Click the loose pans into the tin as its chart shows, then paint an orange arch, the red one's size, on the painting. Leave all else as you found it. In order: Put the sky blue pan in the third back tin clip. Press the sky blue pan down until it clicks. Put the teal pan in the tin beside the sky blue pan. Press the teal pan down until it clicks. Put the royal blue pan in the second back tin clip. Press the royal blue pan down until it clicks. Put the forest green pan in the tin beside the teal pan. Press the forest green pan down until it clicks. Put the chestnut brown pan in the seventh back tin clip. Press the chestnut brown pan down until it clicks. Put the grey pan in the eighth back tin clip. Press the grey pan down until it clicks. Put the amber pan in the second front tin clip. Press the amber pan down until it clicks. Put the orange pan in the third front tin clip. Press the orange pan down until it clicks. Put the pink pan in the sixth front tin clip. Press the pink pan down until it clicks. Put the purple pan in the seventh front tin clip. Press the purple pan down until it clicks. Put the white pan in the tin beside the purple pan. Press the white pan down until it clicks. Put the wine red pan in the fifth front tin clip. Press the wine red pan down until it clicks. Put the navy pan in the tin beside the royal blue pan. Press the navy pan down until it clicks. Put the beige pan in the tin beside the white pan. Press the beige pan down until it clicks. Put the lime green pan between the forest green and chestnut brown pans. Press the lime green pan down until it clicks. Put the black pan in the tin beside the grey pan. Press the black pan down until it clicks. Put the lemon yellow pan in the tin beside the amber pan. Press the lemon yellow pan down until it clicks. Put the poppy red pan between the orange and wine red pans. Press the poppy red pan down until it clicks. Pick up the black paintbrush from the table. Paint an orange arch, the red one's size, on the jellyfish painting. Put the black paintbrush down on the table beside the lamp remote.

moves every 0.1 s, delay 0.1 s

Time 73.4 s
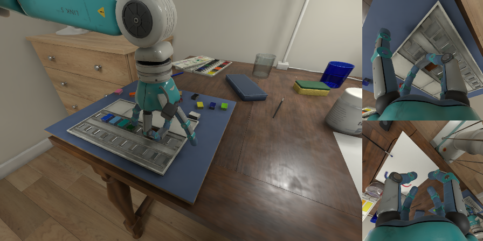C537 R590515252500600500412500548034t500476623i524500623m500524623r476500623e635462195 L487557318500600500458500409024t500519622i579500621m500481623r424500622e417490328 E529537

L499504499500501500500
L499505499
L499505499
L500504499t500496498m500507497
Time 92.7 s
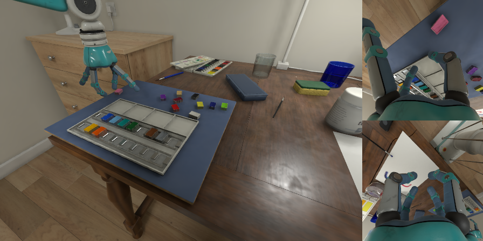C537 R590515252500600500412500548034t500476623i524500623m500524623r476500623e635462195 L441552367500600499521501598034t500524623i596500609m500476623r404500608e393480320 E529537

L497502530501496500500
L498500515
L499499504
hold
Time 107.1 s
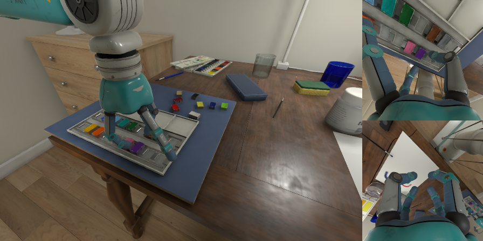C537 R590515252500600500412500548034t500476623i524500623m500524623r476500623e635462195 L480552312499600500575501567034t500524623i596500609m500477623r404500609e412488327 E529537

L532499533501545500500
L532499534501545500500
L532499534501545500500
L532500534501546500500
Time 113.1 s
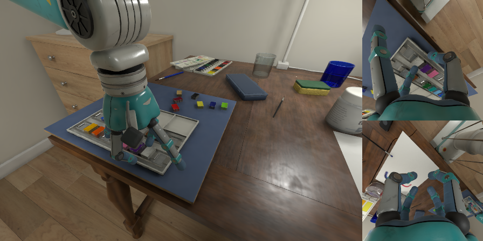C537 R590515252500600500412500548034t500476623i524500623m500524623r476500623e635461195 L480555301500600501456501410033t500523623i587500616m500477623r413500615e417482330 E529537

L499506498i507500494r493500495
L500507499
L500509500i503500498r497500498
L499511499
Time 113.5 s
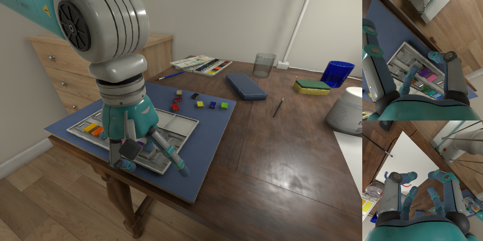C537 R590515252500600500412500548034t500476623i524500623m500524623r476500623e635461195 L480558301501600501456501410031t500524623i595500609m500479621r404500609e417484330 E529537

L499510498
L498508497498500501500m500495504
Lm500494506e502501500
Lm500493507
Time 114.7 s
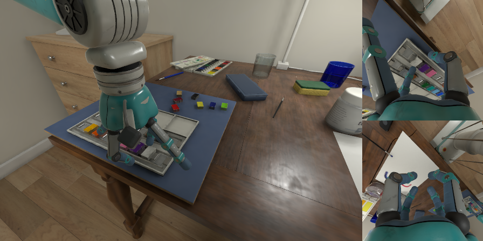C537 R590515252500600500412500548034t500476623i524500623m500524623r476500623e635462195 L480552302500600500463501407039t500524623i596500608m500471626r405500610e416480330 E529537

L508496530500464500500m500505497
L510499537500455500500
L510499540500452500500
L510499540500452500500
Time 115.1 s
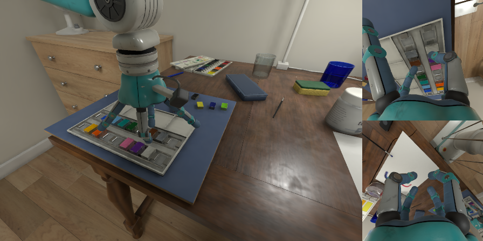C537 R590515252500600500412500548034t500476623i524500623m500524623r476500623e635462195 L483552317500600500524500403034t500524623i596500608m500476623r405500610e415480330 E529537

L511499540500452500500
L511499540500452500500e509501502
L511499540501452500500
L510499541501452500500
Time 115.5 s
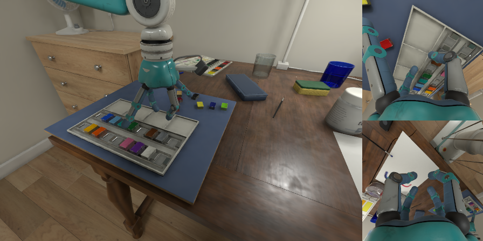C537 R590515252500600500412500548034t500476623i524500623m500524623r476500623e635462195 L488552335500600500582500443034t500524623i596500608m500476623r405500610e418481330 E529537

L510499540501451500500
L510499540501452500500
L511499540501452500500
L511500539501453500500
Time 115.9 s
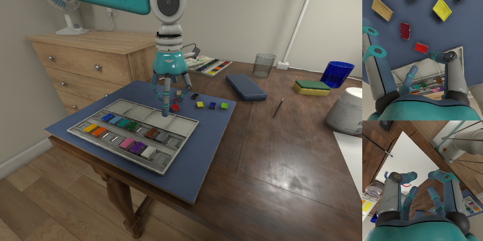C537 R590515252500600500412500548034t500476623i524500623m500524623r476500623e635462195 L492552353499600500599501512034t500524623i596500608m500476623r405500610e426484331 E529537

L508501531501463500500
L505501521501475499500
L502500511501487499500
hold
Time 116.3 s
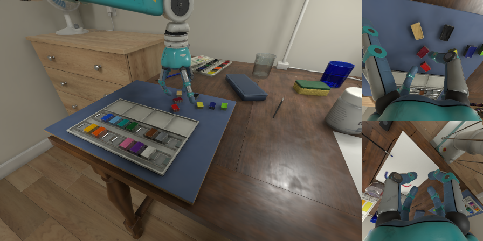C537 R590515252500600500412500548034t500476623i524500623m500524623r476500623e635462195 L494553362500600499587500550034t500524623i596500608m500476623r405500610e431485331 E529537

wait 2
L499499499500500500500
hold
L499502499500499500500
L499509500500498500500
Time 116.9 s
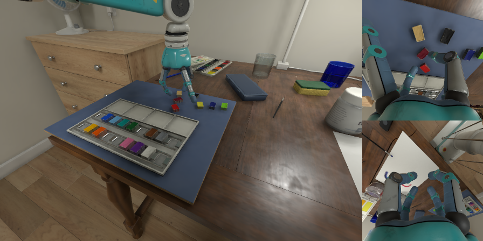C537 R590515252500600500412500548034t500476623i524500623m500524623r476500623e635462195 L494553363500600500586500551034t500524623i596500608m500476623r405500610e431485331 E529537

L499515500
L500515500500499500500
L501512499t500496500m500505500
L500509499
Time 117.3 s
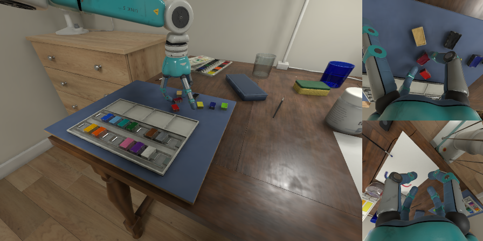C537 R590515252500600500412500548034t500476623i524500623m500524623r476500623e635462195 L494560363500600500585500553033t500523623i596500608m500477623r405500610e433489330 E529537

L499505499t500496500m500505500
Lt500496500m500505500
L500497500t500499500m500501500
L500488500t500496498i499500501m500506497r500500499
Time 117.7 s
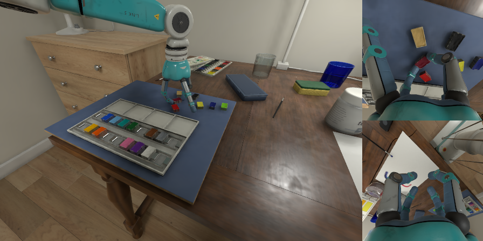C537 R590515252500600500412500548034t500476623i524500623m500524623r476500623e635462195 L494561363500600500585501553026t500520623i596500608m500480624r405500610e433489330 E529537

L496482494500497500500t500493496i496500503m500511494r502500502
L488483482500494500500t500492496i494500505m500513494r505500504
L480489471500491500500r506500505
L474495462500487500500t500492497i495500504r506500504
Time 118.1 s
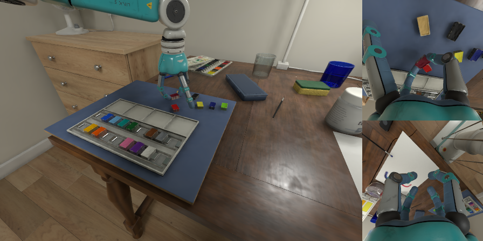C537 R590515252500600500412500548034t500476623i524500623m500524623r476500623e635462195 L490555356500600500580500560024t500519622i592500612m500482622r410500614e425486331 E529537

L471498457500485499500i495500504r505500504
L470499455499485499500i494500504r504500503
L470499456499485500500i494500504r505500503
L470499456499485500500t500492496r502500501e469494490
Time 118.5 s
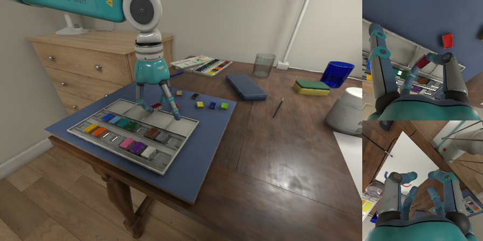C537 R590515252500600500412500548034t500476623i524500623m500524623r476500623e635462195 L478555338500600500565500576024t500519623i585500617m500482622r415500618e409485327 E529537

L470499456499485500500i496500503e470493489
L470501455499485500500i496500502r502500501
L474503461499486500500i498500501r504500502
L481504471499490500500
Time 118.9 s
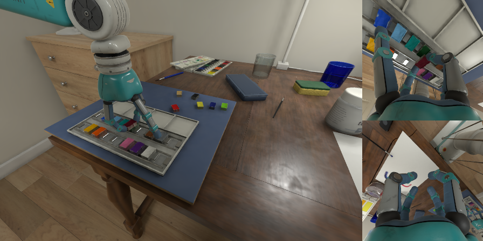C537 R590515252500600500412500548034t500476623i524500623m500524623r476500623e635462195 L465556320500600500547500588024t500519622i581500620m500482622r418500619e396483322 E529537

L489503483499494500500i499500500r503500502
L495501493i498500501r503500502
hold
Li497500501r501500500
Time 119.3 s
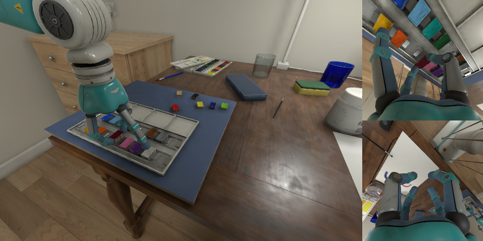C537 R590515252500600500412500548034t500476623i524500623m500524623r476500623e635462195 L462557315500600499542500591024t500519622i579500620m500482622r422500621e394483320 E529537

hold
L499500500
L498502500i498500501r501500500
L498504500
L499505500r503500501
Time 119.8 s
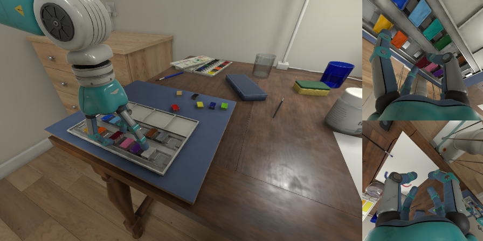C537 R590515252500600500412500548034t500476623i524500623m500524623r476500623e635462195 L462558315500600499542501591024t500519622i576500622m500482622r423500621e393484320 E529537

L500504500t500496499m500506498r501500500
Lt500501500i500500499m500501500r499500500
Lt500502500i499500500m500499500r499500500
Lt500502500m500497500
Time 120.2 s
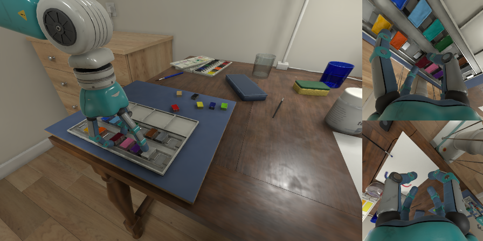C537 R590515252500600500412500548034t500476623i524500623m500524623r476500623e635462195 L462559316499600500542501591027t500521623i577500621m500481623r423500621e394484320 E529537

hold
Lr499500500
Li499500501
hold
L499497500r499500499
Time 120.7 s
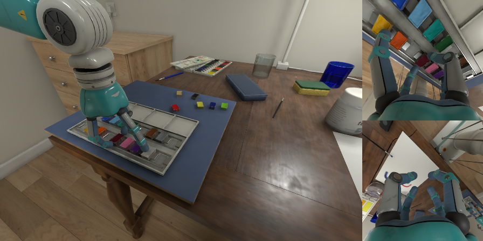C537 R590515252500600500412500548034t500476623i524500623m500524623r476500623e635462195 L462559316499600500542501591030t500522623i577500621m500478623r423500621e394484320 E529537

L499489500r498500499
L496486494r499500499
L491490482t500501500i509500496m500499500r492500495
L490498480i512500494r489500493
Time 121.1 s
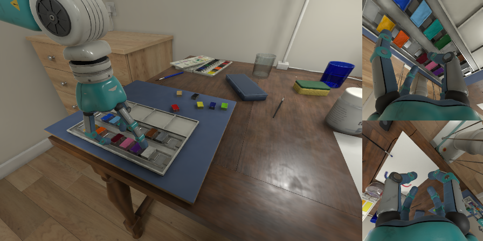C537 R590515252500600500412500548034t500476623i524500623m500524623r476500623e635462195 L461555314500600500542501591030t500522623i576500621m500478623r421500621e391482319 E529537

L494503489t500502500i511500493r489500493
L499506497i507500495m500499500r490500493
L501506500i504500496r492500494
L500508500i505500496r494500495
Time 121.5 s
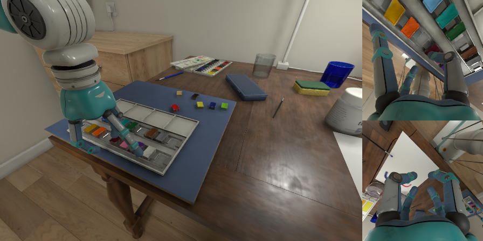C537 R590515252500600500412500548034t500476623i524500623m500524623r476500623e635462195 L459557309500600499542501591033t500524623i587500616m500477623r409500613e391483318 E529537

L499510499i505500496
L499511498
L498510497t500503502
Lt500504504i504500497
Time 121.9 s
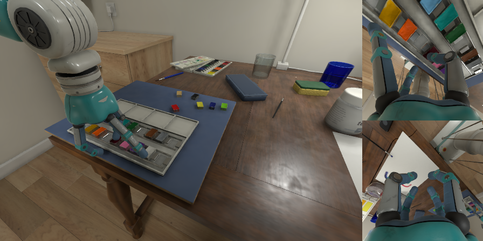C537 R590515252500600500412500548034t500476623i524500623m500524623r476500623e635462195 L459559311501600502542498591030t500520620i589500614m500477623r405500609e391485318 E529537

Lt500506504
Lt500507505
L497504496t500507505i503500497
L497496497t500508505i503500497e501494502
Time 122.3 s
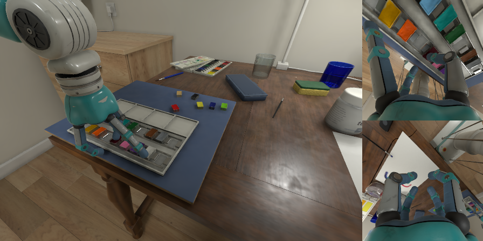C537 R590515252500600500412500548034t500476623i524500623m500524623r476500623e635462195 L459558311501600502542498591030t500521621i592500612m500477623r404500609e390484318 E529537

L498489498t500507504i503500497
L499484500i502500498
L507484504t500498499i504500496
L518489512500499500500t500496498
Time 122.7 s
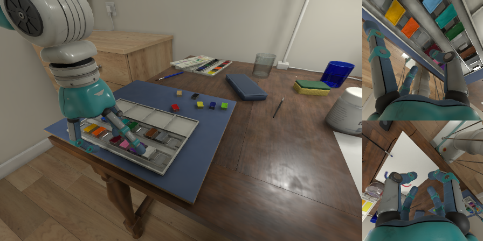C537 R590515252500600500412500548034t500476623i524500623m500524623r476500623e635461195 L459553310500600500542500591038t500528626i591500613m500477623r404500609e391480319 E529537

L531494522500498500500
L541497529500498501500
L547499533500498501500
L548499534501497500500
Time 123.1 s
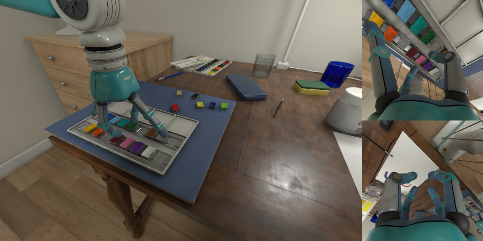C537 R590515252500600500412500548034t500476623i524500623m500524623r476500623e635462195 L474552320500600499540501592034t500524624i592500612m500477623r404500609e406485326 E529537

L548499533
L548499533501498500500e547505510
L548498533501497500500e549501508
L548498534501497500500
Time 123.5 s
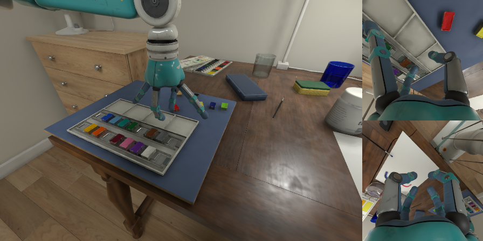C537 R590515252500600500412500548034t500476623i524500623m500524623r476500623e635462195 L494552335499600499536501593034t500524624i592500612m500477623r404500609e427488330 E529537

L548499534501498500500
L548500534501498500500
L542501530501498499500
L531501522501498499500
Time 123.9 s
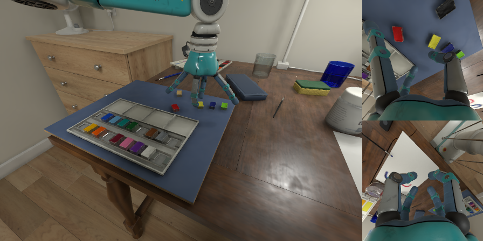C537 R590515252500600500412500548034t500476623i524500623m500524623r476500623e635461195 L515552350499600499533502594034t500524624i592500612m500477623r404500609e450488329 E529537

L518500513
L507499506
L501500501
hold
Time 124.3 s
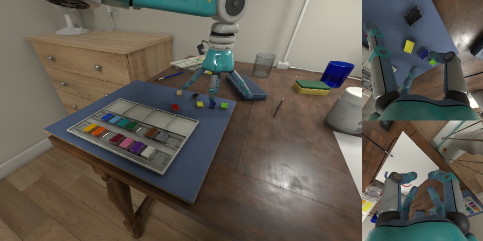C537 R590515252500600500412500548034t500476623i524500623m500524623r476500623e635461195 L522553355500600499532501595034t500524624i592500612m500477623r404500609e456488328 E529537

L499499499
hold
hold
L499498499
hold
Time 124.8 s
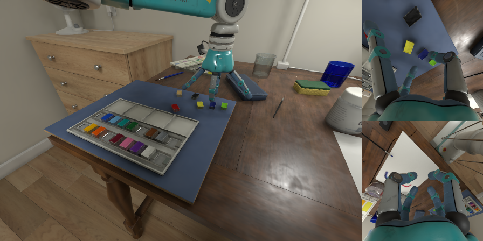C537 R590515252500600500412500548034t500476623i524500623m500524623r476500623e635461195 L522553355500600499532501595034t500524624i592500612m500477623r404500609e456488328 E529537

hold
hold
L499506500501499500500
L499514500
L500516499500499500500
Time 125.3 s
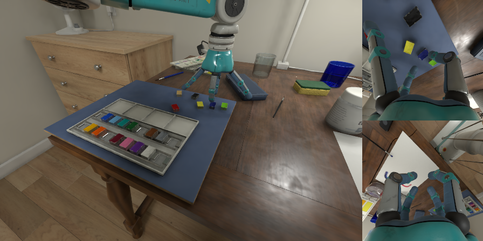C537 R590515252500600500412500548034t500476623i524500623m500524623r476500623e635461195 L521555355500600500531500595034t500524624i592500612m500477623r404500609e456489327 E529537

L500514499500499500500t500495499m500504500
L500511499t500494499
L499507500m500504500
L500503499t500496500m500505500
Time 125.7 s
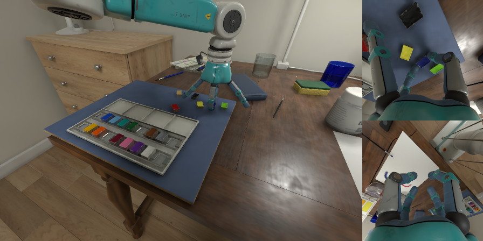C537 R590515252500600500412500548034t500476623i524500623m500524623r476500623e635461195 L522561355500600500530500595027t500520623i592500612m500479623r404500609e458492326 E529537

L500500499t500499499m500503499
L499492500t500495498i503500498m500508497r502500502
L497484499t500492495i499500500m500512494r505500504
L484481496t500491496i496500503m500512494
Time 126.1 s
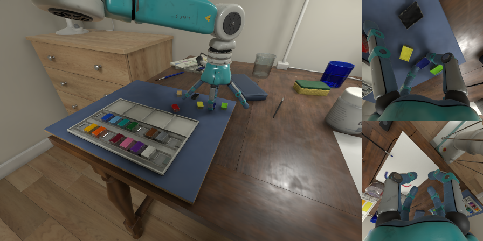C537 R590515252500600500412500548034t500476623i524500623m500524623r476500623e635461195 L521559355500600500530500595025t500519623i593500612m500481623r405500609e456490327 E529537

L468485493500501500500t500491496i495500504m500512495r505500504
L452492491499502500500i494500504r505500504
L442497489499503500500i494500504r505500504
L438499488499503500500i495500503r506500504
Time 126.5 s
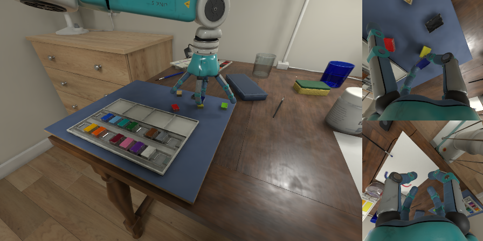C537 R590515252500600500412500548034t500476623i524500623m500524623r476500623e635461195 L506554352500600500532500595024t500518622i587500616m500481622r411500614e435488331 E529537

L438499488499503500500i494500503r506500504
L438499488499503500500t500492497i494500503r506500503
L438499488500503500500i495500503r506500503
L437499487500503500500i495500503r505500503
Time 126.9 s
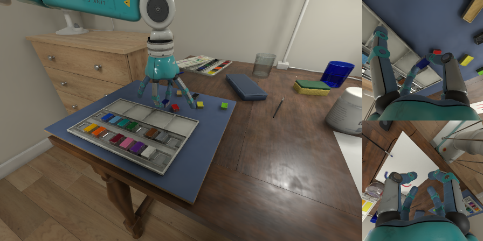C537 R590515252500600500412500548034t500476623i524500623m500524623r476500623e635461195 L479554347500600500536500593024t500518622i580500620m500481623r418500619e408484327 E529537

L438499487499503500500i496500502r506500503
L438501488499503500500
L441503489499503500500
L453504491
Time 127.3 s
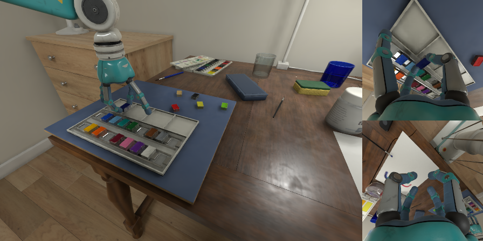C537 R590515252500600500412500548034t500476623i524500623m500524623r476500623e635461195 L452555341500600500540500591024t500518623i576500622m500481623r424500622e387476316 E529537

L467504493500501500500
L483502496500501500500
hold
hold
